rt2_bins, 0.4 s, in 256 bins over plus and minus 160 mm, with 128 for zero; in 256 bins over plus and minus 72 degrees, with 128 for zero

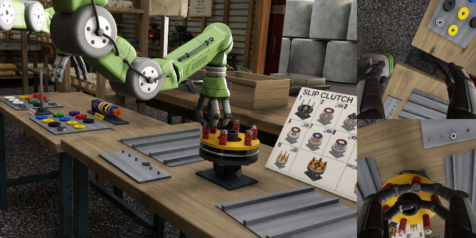R 524 -288 978, 0 -1 -100, 53 85 0, 15, tips 18 -16 131, 18 15 131, -18 13 130, -18 -13 130. L 622 416 1036, 1 0 -100, 100 9 1, 126, tips 19 74 147, 18 -74 147, -18 -74 146, -18 74 147. Base. Camera -482 -799 1250, 83 52 -22, 54 -84 6

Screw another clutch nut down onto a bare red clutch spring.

0 118 122 128 128 128 41 232 128 128 128 128 128 128 128 128 128 128 128 128 128 128 128 128 128 128 0 128 128 128 128 128 128 128 128 128 128 128 128 128 128 128
